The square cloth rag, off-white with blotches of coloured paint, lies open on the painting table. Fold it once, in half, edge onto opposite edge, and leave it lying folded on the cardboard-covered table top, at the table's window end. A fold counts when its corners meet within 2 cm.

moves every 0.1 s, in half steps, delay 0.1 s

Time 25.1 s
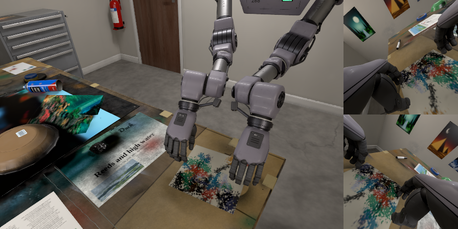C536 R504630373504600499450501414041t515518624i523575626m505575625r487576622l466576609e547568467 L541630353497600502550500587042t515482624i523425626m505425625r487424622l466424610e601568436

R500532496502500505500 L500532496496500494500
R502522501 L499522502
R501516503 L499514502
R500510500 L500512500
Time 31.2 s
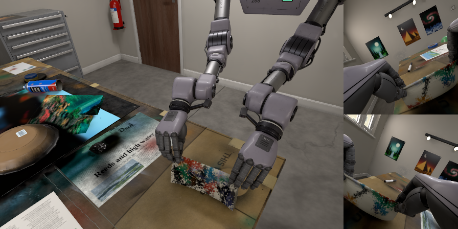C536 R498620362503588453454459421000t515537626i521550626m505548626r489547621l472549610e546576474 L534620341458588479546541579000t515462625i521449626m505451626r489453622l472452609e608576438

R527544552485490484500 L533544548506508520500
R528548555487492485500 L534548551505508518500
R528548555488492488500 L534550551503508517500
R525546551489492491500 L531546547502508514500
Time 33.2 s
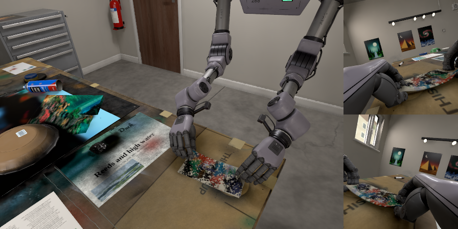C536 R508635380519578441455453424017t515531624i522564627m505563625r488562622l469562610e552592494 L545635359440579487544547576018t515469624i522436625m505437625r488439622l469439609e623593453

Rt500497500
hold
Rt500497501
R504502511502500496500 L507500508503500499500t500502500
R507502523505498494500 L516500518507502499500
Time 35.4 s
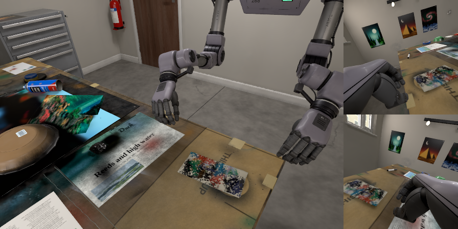C536 R495615403522590463451477416019t515530625i522564625m505564625r488564621l468565610e545596503 L572615359457590501548522585020t515471624i522435626m505436625r488435622l468435610e634596451

hold
hold
hold
hold
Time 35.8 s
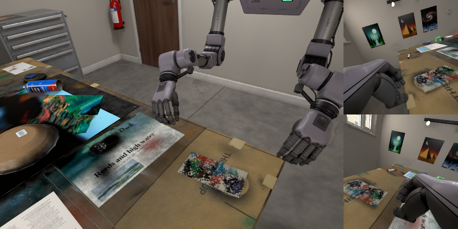C536 R495615403522590463451477416019t515530625i522564625m505564625r488564621l468565610e545596503 L572615358457590501548522585020t515471624i522435626m505436625r488435622l468435610e634596451

hold
hold
hold
hold
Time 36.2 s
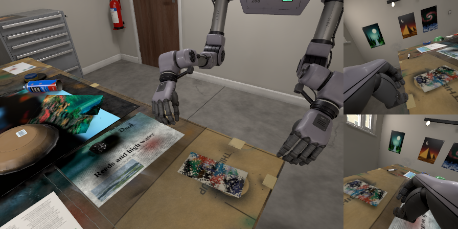C536 R495615403522590463451477416019t515530625i522564625m505564625r488564621l468565610e545596503 L572615358457590501548522585020t515471624i522435626m505436625r488435622l468435610e634596451

hold
hold
hold
hold
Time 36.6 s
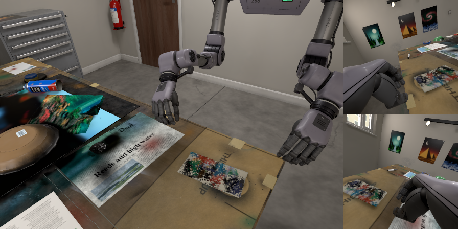C536 R495615403522590463451477416019t515530625i522564625m505564625r488564621l468565610e545596503 L572615358457590501548522585020t515471624i522435626m505436625r488435622l468435610e634596451

done
